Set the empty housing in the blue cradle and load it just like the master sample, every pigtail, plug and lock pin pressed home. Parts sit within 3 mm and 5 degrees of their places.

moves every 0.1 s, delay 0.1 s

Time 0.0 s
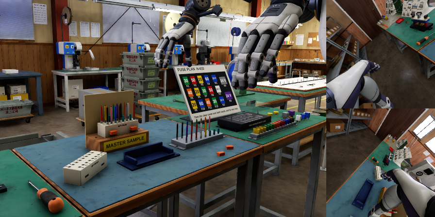C512 R511515491500600500426500433096t515488623i521606624m504606625r487607622l472604602e571406542 L543515384500600500574500567096t515512623i521394624m504394625r487393622l472396602e625470345

hold
B500500498
B501500493
B502500485
B503500476
B503500468
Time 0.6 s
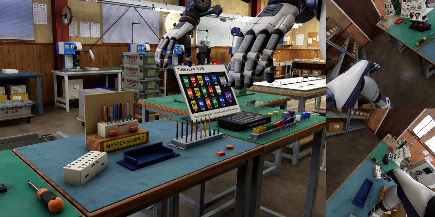C512 R512515495500600500424500435096t515488623i521606624m504606625r487607622l472604602e574406545 L541515387500600500576500565096t515512623i521394624m504394625r487393622l472396602e620470346

B504500461
B505501455
B506501448
B507500442
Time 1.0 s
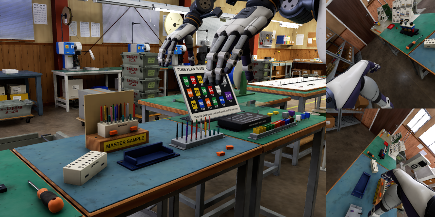C512 R515515510500600500417500445096t515488623i521606624m504606625r487607622l472604602e583406553 L531515400500600500583500555096t515512623i521394624m504394625r487393622l472396602e604470350

B508501436
B509503431
B509503427
B509503423
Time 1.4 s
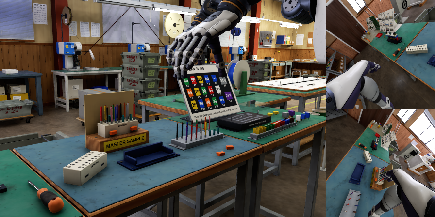C512 R524515534500600500408500462096t515488623i521606624m504606625r487607622l472604602e600406563 L519515422500600500592500538096t515512623i521394624m504394625r487393622l472396602e580470360

B510503419
B510504417
B510506415
B510507414
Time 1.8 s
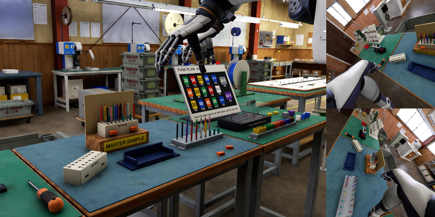C512 R542515559500600500401500485096t515488623i521606624m504606625r487607622l472604602e624406569 L510515452500600500599500515096t515512623i521394624m504394625r487393622l472396602e555470377

B510507414
B509507415
B508507415
B508508416
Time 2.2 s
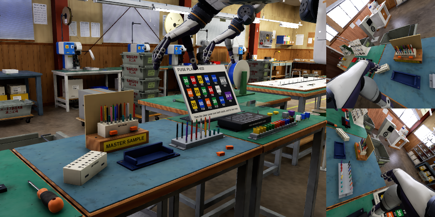C512 R564515576500600500400500507096t515488623i521606624m504606625r487607622l472604602e643406569 L510515479500600500600500493096t515512623i521394624m504394625r487393622l472396602e539470394

B507508420
B506508423
B505508427
B504508432
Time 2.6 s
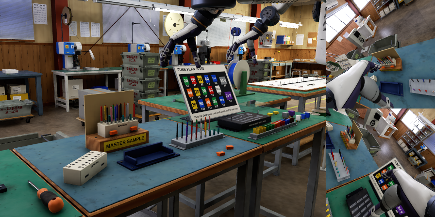C512 R596515590500600500406500533096t515488623i521606624m504606625r487607622l472604602e672406561 L517515511500600500594500467096t515512623i521394624m504394625r487393622l472396602e522470423

B504507438
B503506443
B502505450
B501505456
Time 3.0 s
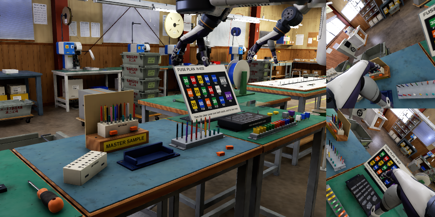C512 R619515594500600500413500549096t515488623i521606624m504606625r487607622l472604602e688406552 L528515530500600500587500451096t515512623i521394624m504394625r487393622l472396602e517470442

B501504463
B501503471
B501502478
B500501486
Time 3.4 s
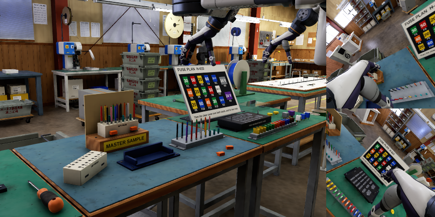C512 R633515594500600500418500558096t515488623i521606624m504606625r487607622l472604602e697406546 L536515539500600500582500442096t515512623i521394624m504394625r487393622l472396602e516470452

hold
hold
hold
hold
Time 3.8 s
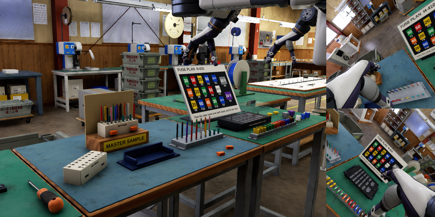C512 R636515594500600500419500559096t515488623i521606624m504606625r487607622l472604602e698406546 L537515541500600500581500441096t515512623i521394624m504394625r487393622l472396602e516470453

hold
hold
hold
L492504492500499500500t500496501i500504501m500505500r500505500l500503502
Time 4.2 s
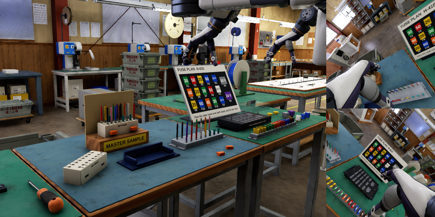C512 R636515594500600500419500559096t515488623i521606624m504606625r487607622l472604602e698406546 L537515541500600500581500441096t515512623i521394624m504394625r487393622l472396602e516470453

L483510483500498500500t500494501i500507501m500501500r500506500l500504502
L472516473500497500500t500489503i500505502m500503501r500506500l500504502
L466520468500497500500t500494500i500504500m500505500r500504500
L461522465500496500500t500496500i500504500m500510500r500505500l500505502
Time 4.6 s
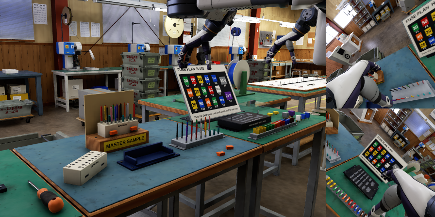C512 R636515594500600500419500559096t515488623i521606624m504606625r487607622l472604602e698406546 L530519534500600500582500443091t515504625i521400626m504397626r488399622l472400604e513471447

L461522463500496500500m500504500r500505500
L461522463500496500500t500499500i500503500m500504500r500504500
L461522463500496500500t500486501i500507501m500503500
L460522463500496500500t500499500i500501500m500502500
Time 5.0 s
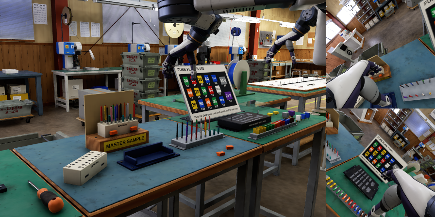C512 R636515594500600500419500559096t515488623i521606624m504606625r487607622l472604602e698406546 L515528519500600500585500448081t515501625i521405626m504404626r488405622l472404606e508475429

L459523462500496500500t500490500i500505500m500502500
L460523462500496500500t500506499i500497499m500500499
L460522462500495500500
L461523462500496500500m500499500
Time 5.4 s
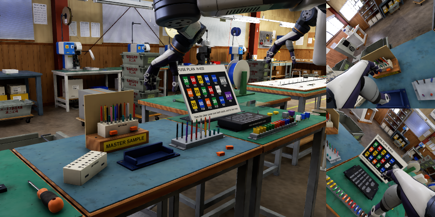C512 R635515594500600500419500559096t515488623i521606624m504606625r487607622l472604602e698406546 L497538503500600500588500453076t515497625i521407625m504406625r488405622l472405606e506478409

L460523462500496500500i500499500
L459523462500496500500
L459522463500495500500t500501500
L460523462500495500500
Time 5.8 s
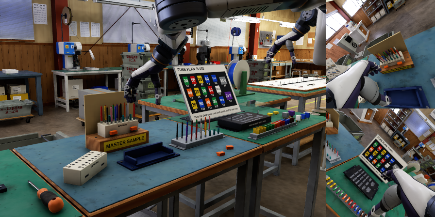C512 R636515594500600500419500559096t515488623i521606624m504606625r487607622l472604602e698406546 L481547488500600500591500458079t515500625i521406625m504405625r488405622l472405606e508480395

L460522463500496501500
L460522462500496501500
L460523462500496500500
L460523462500496500500
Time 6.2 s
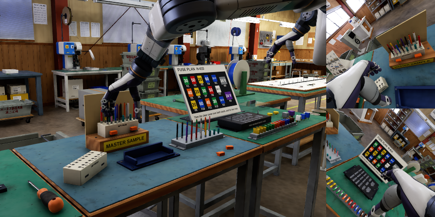C512 R636515594500600500419500559096t515488623i521606624m504606625r487607622l472604602e698406546 L465556473500600500593500463080t515501625i521406625m504405625r488405622l472405606e510482387

L460523462500496500500
L460523463500495501500
L463524465500495500500
L471529473500496501500
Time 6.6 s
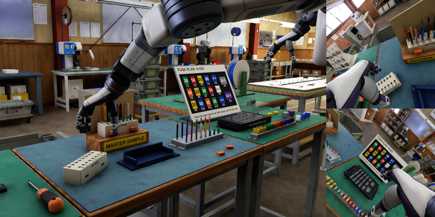C512 R636515594500600500419500559096t515488623i521606624m504606625r487607622l472604602e698406546 L452564460500600500595500468080t515501625i521406625m504405625r488405622l472405606e511483384

L482533483
L492530493
L497521498
L500511500500500500500
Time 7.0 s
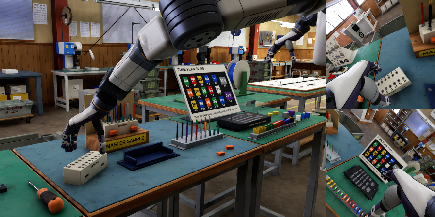C512 R635515594500600500419500559096t515488623i521606624m504606625r487607622l472604602e698406546 L445576454500600500596500471080t515501625i521406625m504405625r488405622l472405606e512489387

hold
hold
hold
L500505502
L500510503500501500500t500496500i500504500m500505500r500504500l501503502
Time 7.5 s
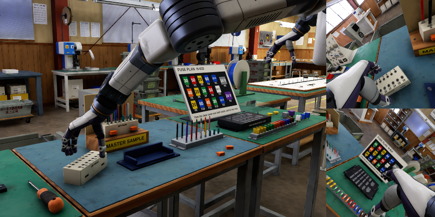C512 R636515594500600500419500559096t515488623i521606624m504606625r487607622l472604602e698406546 L445577454500600500596500471080t515501625i521406625m504405625r488405622l472405606e512490387

L500514503t500491501i500505501m500503500
L500513501t500496500i500503500m500504500
L500509500t500489500i500506500m500503500
L500505500t500502499i500500499m500501500
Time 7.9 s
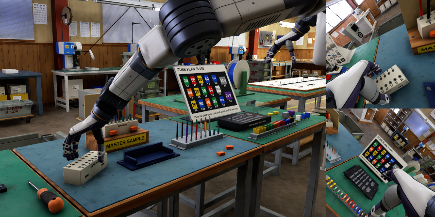C512 R636515594500600500419500559096t515488623i521606624m504606625r487607622l472604602e698406546 L445582455500600500595500470070t515494625i521410626m504409625r488409622l473407608e512492390

hold
L500501500i500497500
hold
Lt500487500i500513500m500512500r500512500l500511501
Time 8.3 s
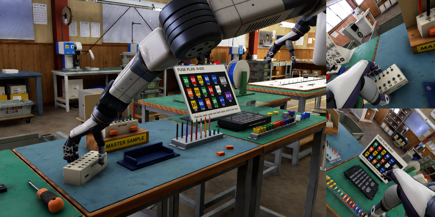C512 R636515594500600500419500559096t515488623i521606624m504606625r487607622l472604602e698406546 L445583455500600500595500470071t515496624i521410625m504410625r488409622l473408608e512493390

Li500512500
Lt500488500i500511500m500512500r500512500l500513500
Lt500499500i500499500m500499500r500504500l500503500
Lt501483498i500506499m500501499
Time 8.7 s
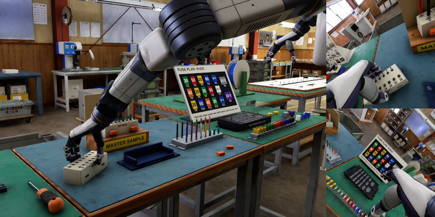C512 R636515594500600500419500559096t515488623i521606624m504606625r487607622l472604602e698406546 L445583455500600500595500470053t515488624i521420626m504420626r488420622l473421609e512493390

Lt502468493i500514498m500505498r500503499
Lt503461490i499519497m500509498r500505499
Lt502464490
L500495500t502461488i499525495m500514497l500504500
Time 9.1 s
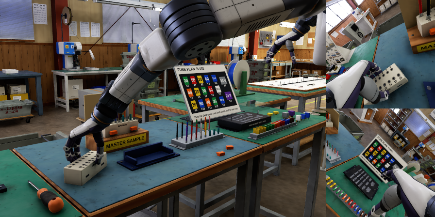C512 R636515594500600500419500559096t515488623i521606624m504606625r487607622l472604602e698406546 L445583455500600500595500470050t516484624i521419625m504419625r487420622l473420609e512493390

L500487500i500525495
L502477502
L508471505500502501500
L520473513499506501500t501462488i500523495
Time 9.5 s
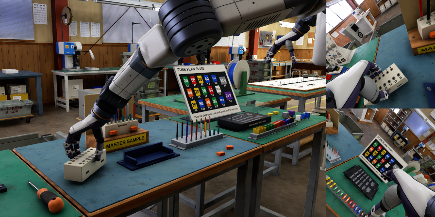C512 R635515594500600500419500559096t515488623i521606624m504606625r487607622l472604602e698406546 L446578455500600500595500470050t516484625i521420625m503420625r487420621l473424609e512489387

L533483521498511501500t500464489i500522496m501512498
L543491528498514500500t500465490e499495498
L548496530498515500500t500466491i500521497m501511498e499496500
L548496531499515501500t500467491i500520497e499498502
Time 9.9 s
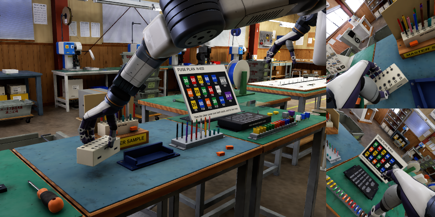C512 R636515594500600500419500559096t515488623i521606624m504606625r487607622l472604602e698406546 L459572463498600498590500456050t516485625i521420625m504420625r487420621l473424609e512487385

L548496531499516501500t500468492r501504500
L549496531498516501500t500469492i499519497
L549496531498516501500t500470492i499518497m500510498
L544497528498514501500
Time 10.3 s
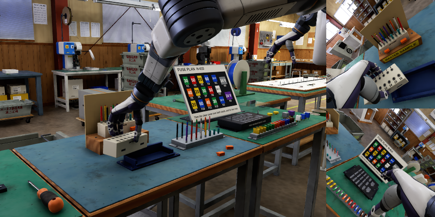C512 R636515594500600500419500559096t515488623i521606624m504606625r487607622l472604602e698406546 L475570474496600497580501440050t515485625i521420626m504420625r488420622l473424609e512487386

L538497524499512500500
L527500517499509500500t500468492i500519497
L516505510
L506507503t500467491i500520496m500511498r500505499
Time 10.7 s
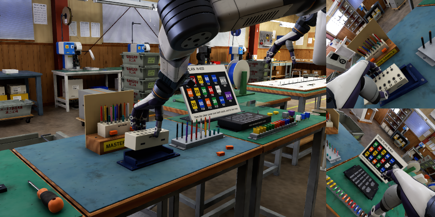C512 R636515594500600500419500559096t515488623i521606624m504606625r487607622l472604602e697406546 L490570484495600496569500427050t515485624i521420626m504420625r488420622l473424609e511489391

hold
L500501500
hold
hold
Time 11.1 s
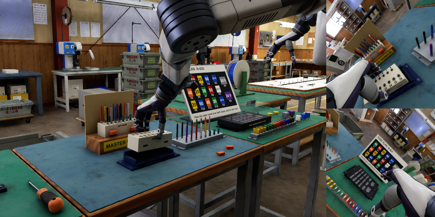C512 R635515594500600500419500559096t515488623i521606624m504606625r487607622l472604602e698406546 L492572484495600495568500427050t515485624i521420625m504420625r487420622l473424609e511490392

L501505500499501500500
L501510500498502501500
L501514501
L500512502t501468492i499518497
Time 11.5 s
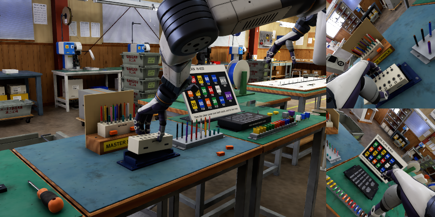C512 R636515594500600500419500559096t515488623i521606624m504606625r487607622l472604602e698406546 L492575485494600494567499425050t515485624i521420625m504420625r487420622l473424609e511491393

L500509503
L501504504
L501501505
L501500505
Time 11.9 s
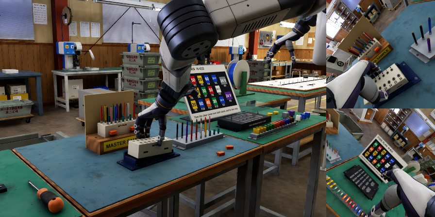C512 R636515594500600500419500559096t515488623i521606624m504606625r487607622l472604602e698406546 L492578486494600494567499425050t515485624i521420625m504420625r487420622l473424609e511493395

L500501502501500499500
L499502500503500497500
L498503499504500496500
L498504499504500496500
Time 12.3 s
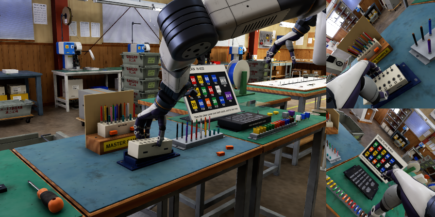C512 R635515594500600500419500559096t515488623i521606624m504606625r487607622l472604602e697406546 L492579486497600496567499425050t514485624i520420625m504420625r487420621l473424609e511493395

L498505499503500497500
L499507499502500498500
L499507499
L500506499
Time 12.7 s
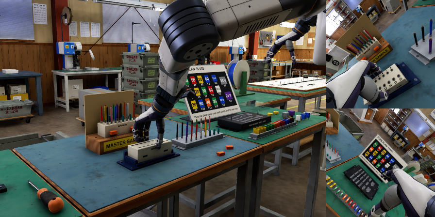C512 R636515594500600500419500559096t515488623i521606624m504606625r487607622l472604602e698406546 L491581486500600499567500425050t514485624i520420625m504420626r487420622l473424609e512494394

L500503499
L500501499
hold
hold
Lt501483497i500510499m500505499r500502500
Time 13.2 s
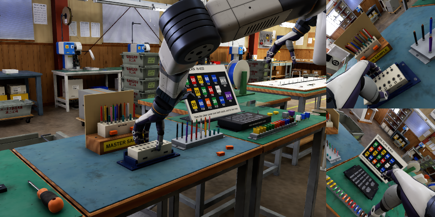C512 R636515594500600500419500559096t515488623i521606624m504606625r487607622l472604602e698406546 L491582486500600500566500425050t514485624i521420625m504420625r487420622l473424609e512495394

Lt500499500i499500500m500501500r500501500
Lt500502500i500498500m500498500r500498500l500498500
Lt500503500i500496500m500496500r500495500l500495500
L500500500t500509500i500492500m500491500r500491500l500491500
Lt500508500i501491500m500491500r500494500
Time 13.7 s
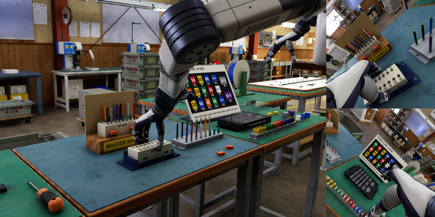C512 R636515594500600500419500559096t515488623i521606624m504606625r487607622l472604602e698406546 L491582485500600500567500425056t515489624i520417625m504418625r487417622l473420609e512495394

L500499500t500504500i501494500m500492500r500498500
L500497500t500499500i501501500m500498500r500501500l500498500
L500489500i500504500m500503500l500498500
L500480501t500498500m500505500l500498500
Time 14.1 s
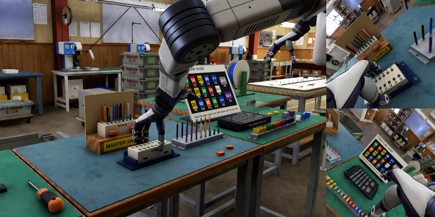C512 R636515594500600500419500559096t515488623i521606624m504606625r487607622l472604602e698406546 L492580485500600499567500425067t515494625i521412626m504410625r487413622l472413609e512494393

L502468502501500500500l500498500
L505460503502500501500e496479491
L508458505503500503500
L510462506504499504500
